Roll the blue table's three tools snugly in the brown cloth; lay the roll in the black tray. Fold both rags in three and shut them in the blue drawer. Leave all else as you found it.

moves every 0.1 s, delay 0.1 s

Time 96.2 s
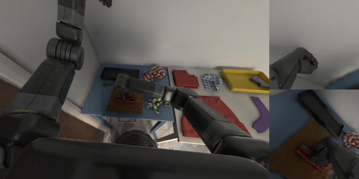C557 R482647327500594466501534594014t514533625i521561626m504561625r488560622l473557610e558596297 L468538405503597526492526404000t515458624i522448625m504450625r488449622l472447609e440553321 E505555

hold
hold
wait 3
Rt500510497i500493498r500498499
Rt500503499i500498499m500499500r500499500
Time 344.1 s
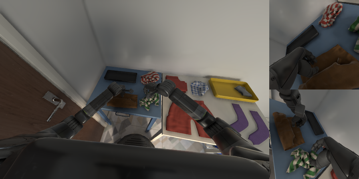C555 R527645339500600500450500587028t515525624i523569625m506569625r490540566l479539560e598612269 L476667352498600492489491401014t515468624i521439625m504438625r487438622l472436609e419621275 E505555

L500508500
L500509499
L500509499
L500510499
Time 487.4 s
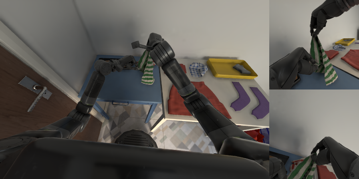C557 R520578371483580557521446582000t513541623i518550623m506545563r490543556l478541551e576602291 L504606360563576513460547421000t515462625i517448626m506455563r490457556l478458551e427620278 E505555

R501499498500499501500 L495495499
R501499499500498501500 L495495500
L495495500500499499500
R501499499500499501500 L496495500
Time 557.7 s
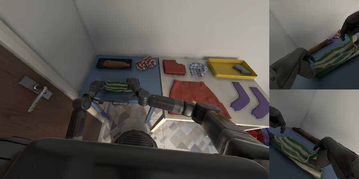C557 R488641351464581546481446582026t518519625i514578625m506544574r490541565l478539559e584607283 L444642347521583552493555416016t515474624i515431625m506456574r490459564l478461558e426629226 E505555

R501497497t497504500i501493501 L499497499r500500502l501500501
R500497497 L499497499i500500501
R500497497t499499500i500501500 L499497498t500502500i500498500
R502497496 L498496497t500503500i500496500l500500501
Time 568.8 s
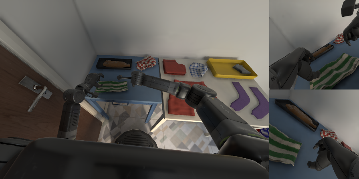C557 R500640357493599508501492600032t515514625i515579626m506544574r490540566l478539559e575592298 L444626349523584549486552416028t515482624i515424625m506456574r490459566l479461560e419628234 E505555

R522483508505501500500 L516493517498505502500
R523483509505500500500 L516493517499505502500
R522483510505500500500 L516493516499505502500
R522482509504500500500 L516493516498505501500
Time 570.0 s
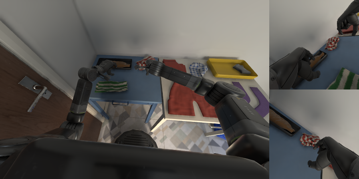C557 R526627374496597524504476597029t515516625i515577626m506544574r491540566l479539559e593584295 L464622371525589537464544418028t515482624i515424625m506456574r490459566l479461560e421624266 E505555

R523497522503502499500 L521500520499506503500
R522498522503501499500 L521500520499505502500
R523498522503501498500 L521499520499505503500
R523499522e501493502 L521500520499506503500
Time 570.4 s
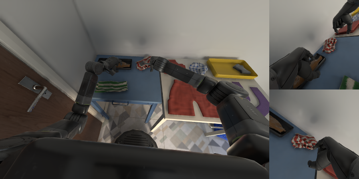C557 R534626384498596527505473596029t515516625i515577626m506544574r491540566l479539559e594583295 L472623379524591534456541420028t515482624i515424625m506456574r490459566l479461560e424621276 E505555

R523498522503502499500e500493503 L521499520499506503500
R523498522503502499500 L521500520499506502500
R522498522503501498500 L521500519499506502500
R522497522503501498500 L520500519499506503500
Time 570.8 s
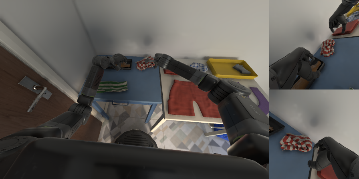C557 R544626393500595530507470595029t515516625i515577626m506544574r491540566l479539559e595581295 L481624387523592530448538424028t515482624i515424625m506456574r490459566l479461560e429616286 E505555

R522498522503501499500 L521499520499506503500
R521499520503502499500 L520500519499505503500
R514498513 L513499512
R505498505
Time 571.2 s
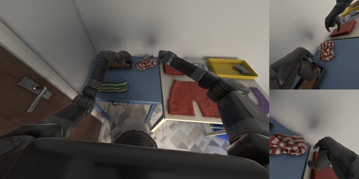C557 R552626401503594534508466594029t515516625i515577626m506544574r491540566l479539559e593580296 L488624394522594527441534427028t515482624i515424625m506456574r490459566l479461560e435610295 E505555

hold
hold
L499499499500501500500
hold
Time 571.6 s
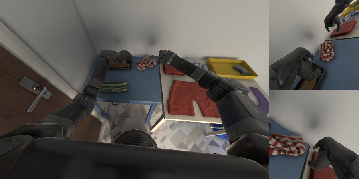C557 R553626402503594534508466594029t515516625i515577626m506544574r491540566l479539559e593580297 L489624395522594527440534427028t515482624i515424625m506456574r490459566l479461560e436609296 E505555

hold
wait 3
R499498498 L499498498
hold
hold
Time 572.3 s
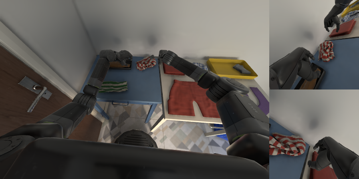C557 R552626402503594534508466594029t515516625i515577626m506544574r491540566l479539559e593580297 L489624395522594526440534428028t515482624i515424625m506456574r490459566l479461560e436608296 E505555

R500498499
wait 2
R491501497500495501500t500505500i500495500 L496498493500501499500t500497500i500502500
R483504495500491502500t500510500 L493498488500502498500t501492499i501507499m500500499r500500499l500500499
R478507493500488502500t500505500i500494500 L490498485499502498500t500497500i500502500m499500500r500501500
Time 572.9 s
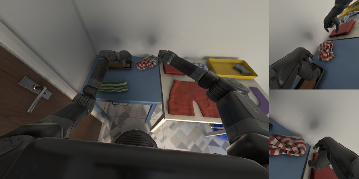C557 R550626402501594534505466594025t515519625i515575626m506544574r491540566l479539559e593580296 L488624393523594526440535428025t515481624i515425625m506456574r490459566l479461560e435609296 E505555

R478506493500488502500t500505500i500494500 L490498485499503498500t500501500m500500501l501500500
R479506493499488502500t500503499i500496499 L491498485499503498500m500500501
R479506494499488503500t501514497i502486497m500500498r500500498l500500499e498497502 L491499486499503498500
R479506494500488503500t500502499i500497499m499500500r499500500l501500500e498497503 L491499485499503498500t500501500
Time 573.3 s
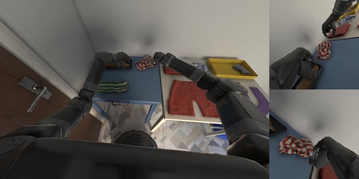C557 R542629399493594533491467594014t515526624i515568625m506544574r491540566l479539559e593581296 L485623388526593524438536430024t515480624i515426625m506456575r490460566l479461559e431611292 E505555

R479506494500489503500t501508498i501491498m500500499r499500499l500500499 L490498486499503497500
R479506493500489502500t499494501i498505501m500500501r500500501l500500501 L491498485499503497500
R479506494500488502500 L491497485500503498500
R479506494500488503500i499506502 L491499485499503498500
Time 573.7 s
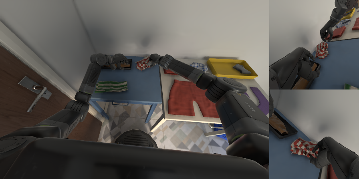C557 R533632397485594531477466591008t515530623i516563624m506544573r490540566l478539559e592580297 L481623382530593522437537432024t515480624i515426625m506456575r490460566l479461559e426613289 E505555

R480507494499488503500t500498501 L492498486499503498500
R483508496499490502500 L492499488
R489509499499492501500 L492500489
R492510500499492501500 L493501490
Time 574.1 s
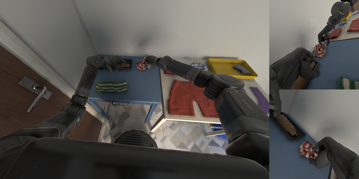C557 R525635396478594527465466587014t515526624i515567626m506544574r490540566l478539560e589578299 L478623377533592521435538434024t515480624i515426625m506456575r490460566l479461559e422615285 E505555

R494509501500492501500 L494501490
R494508502500493501500 L493500490
R493509501500493501500 L493500489
R492509501499493501500 L493500490
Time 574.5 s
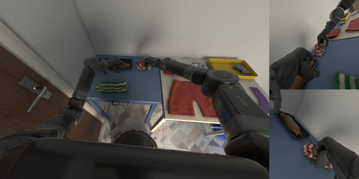C557 R523639397474593524457466584014t515526624i515567626m506544574r490540566l478539560e585575302 L475624374533592521435538434024t515480624i515426625m506456575r490460566l479461559e420616282 E505555

R492509500500493502500 L494500491
R495505499500495501500 L496500494
hold
hold
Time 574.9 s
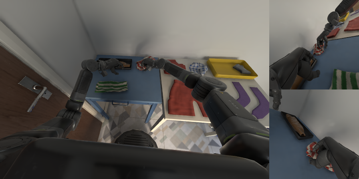C557 R520642397471593521451466580014t515526624i515567626m506544574r490540566l478539560e579583301 L473624371533592521435538434024t515480624i515426625m506456575r490460566l479461559e418617279 E505555

L501499499
hold
hold
hold
L501499499
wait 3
R500500499
R499503499
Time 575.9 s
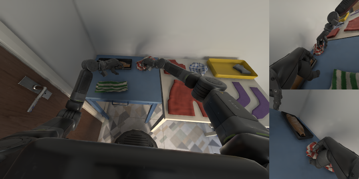C557 R520642397471593521451466580014t515526624i515567626m506544574r490540566l478539560e579583301 L473624371533592520435538434024t515480624i515426625m506456575r490460566l479461559e417617279 E505555

R498505500
R498505500
R499505500
R499505500500500501500
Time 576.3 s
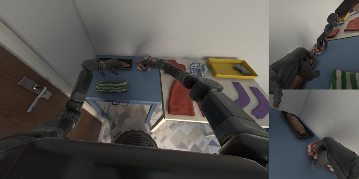C557 R519645397471593521451466580014t515526624i515567626m506544574r490540566l478539560e577585301 L473624371533592520435538434024t515480624i515426625m506456575r490460566l479461559e418617279 E505555

R499505500
R498503501
R498501503
R498499503
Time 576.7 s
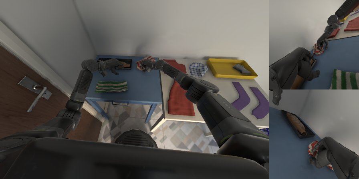C557 R519647398470593521451466580014t515526624i515567626m506544574r490540566l478539560e574587301 L473624371533592520435538434024t515480624i515426625m506456575r490460566l479461559e417617279 E505555

hold
hold
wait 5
R501499499t500502500i500497500
Rt500507499i500493499m500500499r500500499l501500499
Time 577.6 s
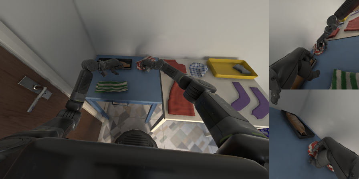C557 R518647399470593521451466580014t515526624i515567626m506544574r490540566l478539560e572587301 L473624371533592520435538434024t515480624i515426625m506456575r490460566l479461559e418617279 E505555

Rt500502500i500498500m500500501r499500500l501500500
Ri500499500m500500501r499500500
Rt500501500i500498500r500500501
R500499499t501506498i501493498m500500498r500500499l500500499
Rt500504500i500497500m500500499r501500500l500500501
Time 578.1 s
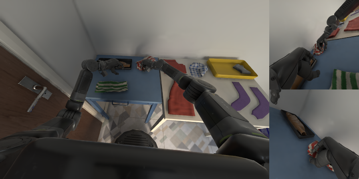C557 R519647399470593521451466580008t515530624i515563626m506543575r490540566l479539559e572587301 L473624371533592520435538434024t515480624i515426625m506456575r490460566l479461559e418617279 E505555

R500499500t500507498i501493498m500500499r500500499l500500499
Rt501516495i503484494m500500497r500500497l500500498
Rt502522491i504478490l501500497
Rt502515494i503485493m500500497r500500497
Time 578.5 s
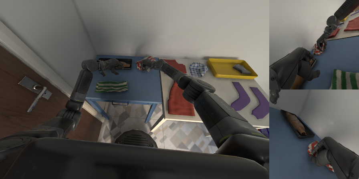C557 R518647399470593521451466580000t516539622i517553623m506544572r490540565l479539558e571587301 L473624371533592520435538434024t515480624i515426625m506456575r490460566l479461559e418617279 E505555

Rt502518492i503482491m500500497r500500497l501501497
Rt503526488i503475486m500500497
R500499499t504526487i502475485m500500497r500500497l500500498
Rt506527487i505474485m500500497r500501497l500500498
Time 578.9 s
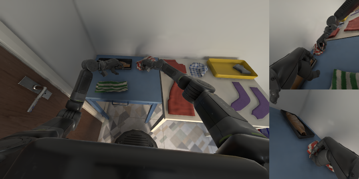C557 R518647399470593521451466580000t513541622i517552623m506544568r490540561l479540555e571587301 L473624371533592520435538434024t515480624i515426625m506456575r490460566l479461559e418617279 E505555

Rt507526487i505475486m500500497l500500498
Rt508526487m500500497r500501498l500501498
Rt509527486i505475485m500501498
Rt509528486i505475485r500501498l500501499
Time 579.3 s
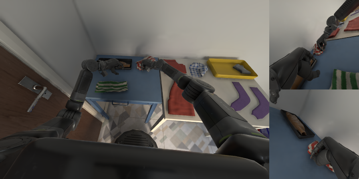C557 R518647399470593521451466580000t510543621i518548622m506544564r490541557l479540552e571587301 L473624371533592520435538434024t515480624i515426625m506456575r490460566l479461559e418617279 E505555

Rm500501499l500501499
Rr499501499
Rr499501499
Rt509516491i502489493
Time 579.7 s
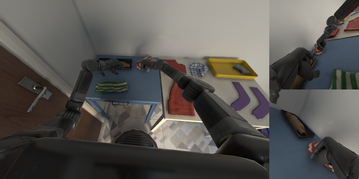C557 R518647399470593521451466580000t509554617i520535617m506545563r490543556l478542551e571587301 L473624371533592520435538434024t515480624i515426625m506456575r490460566l479461559e418617279 E505555

Rr500501500
hold
Rt509516492
Rt508512495i501493495m500500501r500500501l500500501
Rt507498502i499507503m500500502r500500503l500500503
Rt505483506i497521508m500497507r500498507l501498507
Rt504480507i496524508m500499506r500498508l501498504
Rt505481506m500500504l500499502
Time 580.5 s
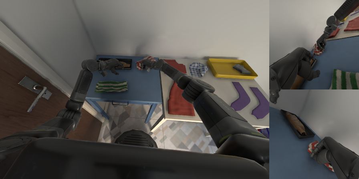C557 R518647399470593521451466580000t509550619i519541619m506543568r490541561l478540556e571587301 L473624371533592520435538434024t515480624i515426625m506456575r490460566l479461559e418617279 E505555

Rm500500506r500499503l500500502
Rt504494501i499506501m500499504
Rm500500503
Rl501500501
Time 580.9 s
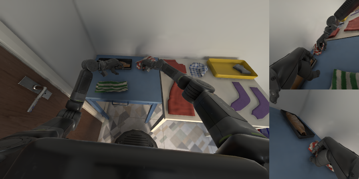C557 R518647399470593521451466580005t515532624i516561625m506543574r490540566l478540558e571587301 L473624371533592520435538434024t515480624i515426625m506456575r490460566l479461559e418617279 E505555

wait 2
R501497499
hold
R501497498
R500497497t500494500i499506500
R501496497t500493500i499507500
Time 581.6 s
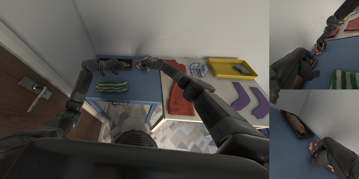C557 R518647399470593521451466580005t515532624i516561625m506544574r490540566l479540559e571587301 L473624371533592520435538434024t515480624i515426625m506456575r490460566l479461559e418617279 E505555

R502495497
R503494497
R503494497i500501500
R502494497e508493501
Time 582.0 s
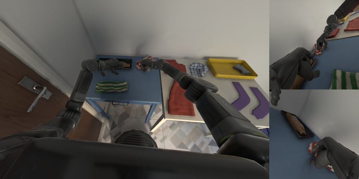C557 R519646399470593521451466580015t515526624i515568625m507544574r490540566l479540559e574586301 L473624371533592520435538434024t515480624i515426625m506456575r490460566l479461559e418617279 E505555

R502494497e507493501
R502494497
R502495497
hold
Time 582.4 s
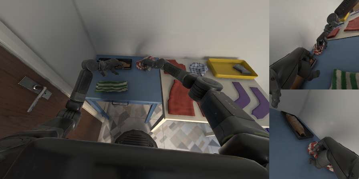C557 R520644398470593521451466580015t515525624i515568625m507544574r490540566l479540559e577584301 L473624371533592520435538434024t515480624i515426625m506456575r490460566l479461559e418617279 E505555

hold
hold
R499498499503496495500i500499500
R498498498506492491500t501505499i501495499m500500499
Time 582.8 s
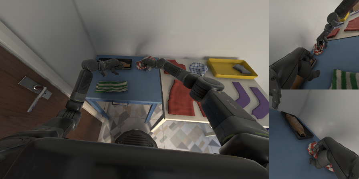C557 R520643398470593521451466580015t515525624i515568625m507544574r490540566l479540559e577584301 L473624371533592520435538434024t515480624i515426625m506456575r490460566l479461559e418617279 E505555

R497498498508489488500t500502500i500498500m499500500
R497499498508489488500t500504499i500496499
R497498498508489488500t500499500i499501500m500500501
R497498498508489488500
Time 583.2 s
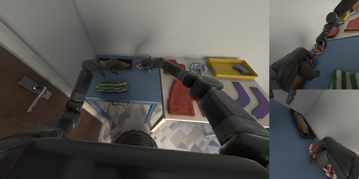C557 R519643398482594528435467569010t515529624i516564625m506544574r490540566l479540559e576583302 L473624371533592520435538434024t515480624i515426625m506456575r490460566l479461559e418617279 E505555

R497498498508489488500t500498501
R497499498508489488500
R498499498507490488500
R498499498507490488500
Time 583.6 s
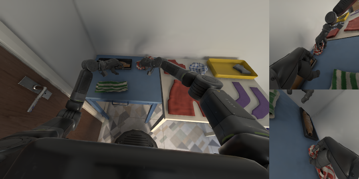C557 R518643398492593536421473554013t515527624i515566625m506544575r490540566l479540559e575582302 L473624371533592520435538434024t515480624i515426625m506456575r490460566l479461559e418617279 E505555

R498498498508489488500
R498499498508489488500
R498499498508489488500
R498499498507490489500
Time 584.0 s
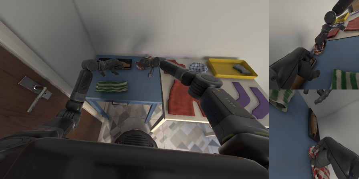C557 R518643398502589545410482540013t515527624i515566625m506544575r490540566l479540559e575581303 L473624371533592520435538434024t515480624i515426625m506456575r490460566l479461559e418617279 E505555

R498502499504493493500
R499505501502497497500
R499508502
R500508502
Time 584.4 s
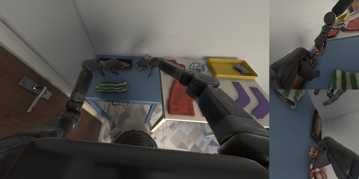C557 R517645398506587550406488531013t515527624i515566625m506544575r490540566l479540559e573581303 L473624371533592520435538434024t515480624i515426625m506456575r490460566l479461559e418617279 E505555

R500506501
R500504500
R501502501
R501502501
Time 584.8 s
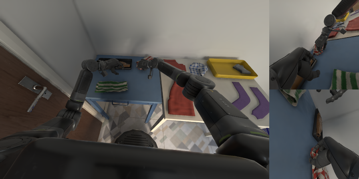C557 R517647399506587550406488532013t515527624i515566625m506544575r490540566l479540559e569583303 L473624371533592520435538434024t515480624i515426625m506456575r490460566l479461559e418617279 E505555

hold
hold
hold
R500499499t500503500i500499500
Rt501507499i501495499m500500498r500500499
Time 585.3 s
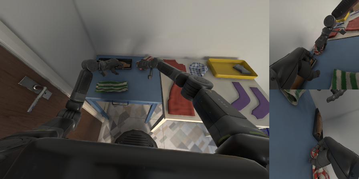C557 R517648400506587550406488532012t515527624i515566625m506544575r490540566l479540559e568584303 L473624371533592520435538434024t515480624i515426625m506456575r490460566l479461559e418617279 E505555

R499499499t502513497i502489497m500500497r500500497l500500497
R499498500m500500497
Rt501511496i501490497m500500497r500500497
R499498499t500509497i501492498m500500497r500500497l501501498
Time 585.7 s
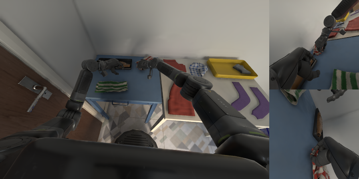C557 R516648400506587550406488532000t516539622i517556622m506544571r490540563l479540556e567584303 L473624371533592520435538434024t515480624i515426625m506456575r490460566l479461559e418617279 E505555

R499498499i501493498m500500497l501501498
Rt500508498i501493498m500500497r500500497l500501498
R499498499t500509497i501492497m500500497l500500498
R499499499t501509497i501491497m500500497r500501497l500500498
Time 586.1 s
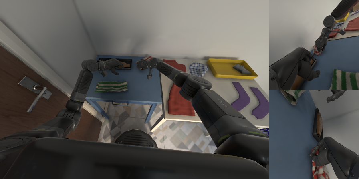C557 R516648400506587550406488532000t516541622i517554623m507544567r490540560l479541554e567584303 L473624371533592520435538434024t515480624i515426625m506456575r490460566l479461559e418617279 E505555

R499499499t501510497m500500497l500501498
R499499499
R500498499i502490496m500501498r500501499l500501499
R500498499t502510496
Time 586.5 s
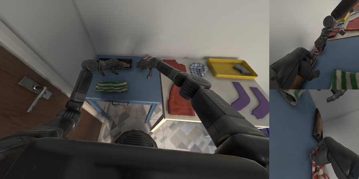C557 R515648400506587550406488532000t515543622i517552623m507544564r490541557l478542552e566584303 L473624371533592520435538434024t515480624i515426625m506456575r490460566l479461559e418617279 E505555

Rr499501499
Ri501491497r499501499
Rr500501499
Rt500498503i499503503m500499511r500498510l501497508
Ri499502502r500498510
Rt500501501i500499501
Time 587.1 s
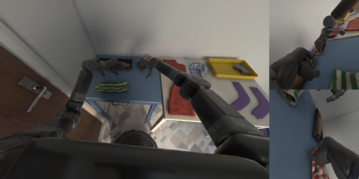C557 R515648400506587550406488532000t515542623i517553624m507544566r490541559l479541553e566584303 L473624371533592520435538434024t515480624i515426625m506456575r490460566l479461559e418617279 E505555

Rt500505500i501495500l500500502
Rt500497500i500503500
R501497498t500491500i499507500
R502495498i499507499
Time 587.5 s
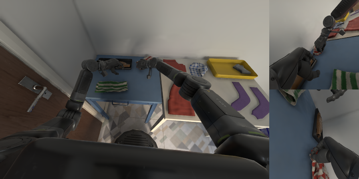C557 R515648400506587550406488532000t515541625i517554626m507544574r490540566l479539559e566584303 L473624371533592520435538434024t515480624i515426625m506456575r490460566l479461559e418617279 E505555

R502494498
R502494497t500498500i500501500
R502495497499500499500t500494500i499506500
R503496498499500497500t500489500i499511500
